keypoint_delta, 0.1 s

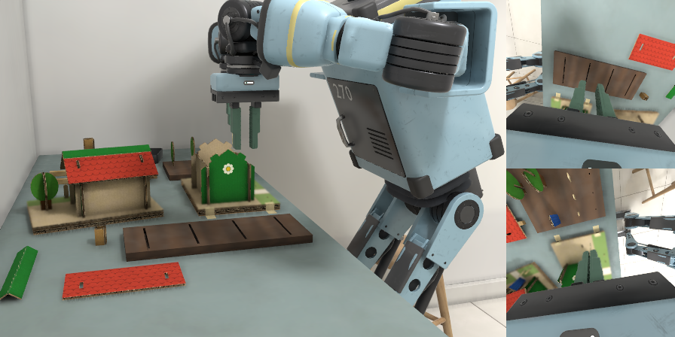R -53 207 1370, 0 100 -1, 96 0 28, 1. L -12 175 903, 1 100 0, -96 1 -28, 20. Base. Camera 361, 0 24 97, 100 -1 0

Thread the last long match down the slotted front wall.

R507480440504500499496500497 L500500500500500500500500500 B500500500
